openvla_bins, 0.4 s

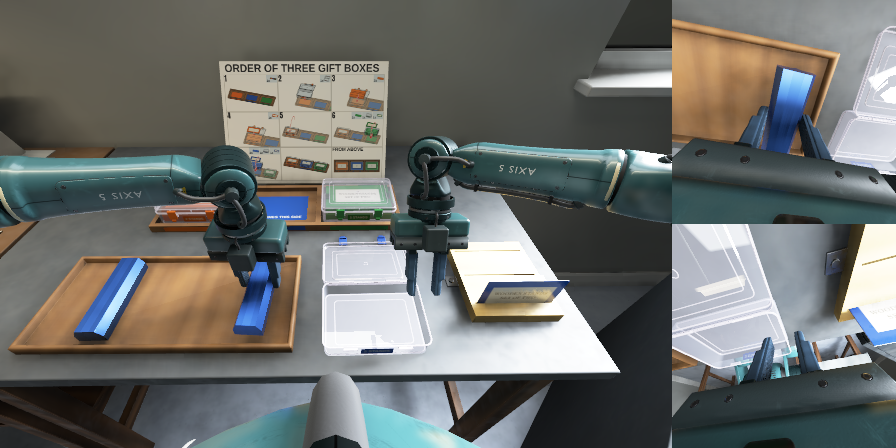R 145 104 496, 1 96 27, 100 -1 0, 30. L -129 94 512, 1 73 68, 100 3 -5, 44. Base. Head 0 43. Camera 476, 0 -73 -68

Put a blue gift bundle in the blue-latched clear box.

146 105 105 140 171 152 70 151 118 116 128 159 157 91 128 128 128 128 128
